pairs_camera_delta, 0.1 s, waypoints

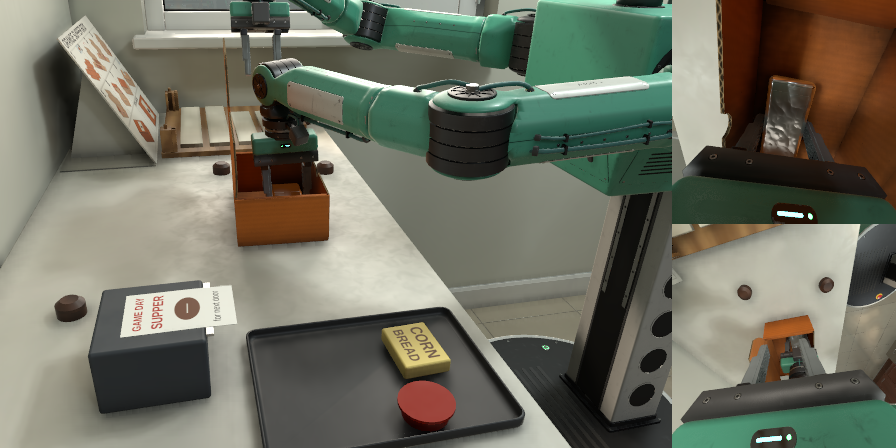R -143 -300 1093, 4 99 11, 98 -6 17, 44. L -87 -47 1023, 3 90 43, -98 11 -16, 56. Base. Camera 421, 2 -90 -43

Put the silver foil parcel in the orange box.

R: position x=+0 y=+0 z=+1 | L: position x=+1 y=+1 z=+0 rotation rx=+0.2 ry=-0.4 rz=-0.4 grip=+6 | base forward=+0 left=+0 turn_left=+0.0
